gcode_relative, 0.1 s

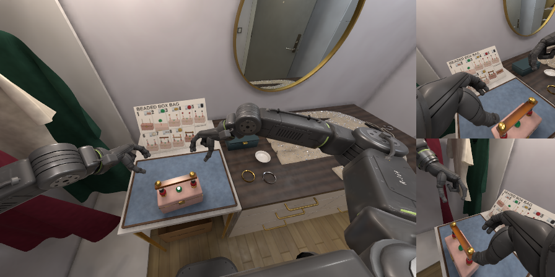R 437 -38 1163, -29 40 -87, 81 59 0, 48, tips 12 9 105, 20 70 106, 5 70 105, -8 34 56, -18 33 50. L 432 144 1162, -1 -48 -87, -100 6 -2, 48, tips 13 -9 105, 20 -70 106, 5 -69 105, -8 -34 55, -18 -33 50. Base. Camera 134 -14 1539, 70 -12 -71, -17 -98 0

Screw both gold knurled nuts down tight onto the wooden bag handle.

T1 G91 G1 X-0.1 Y0.3 Z0.2 A0.1 B0.3 C-0.2 S48.2
T2 G91 G1 X-0.2 Y-0.6 Z-0.2 A-0.3 B0.0 C0.6 S48.4
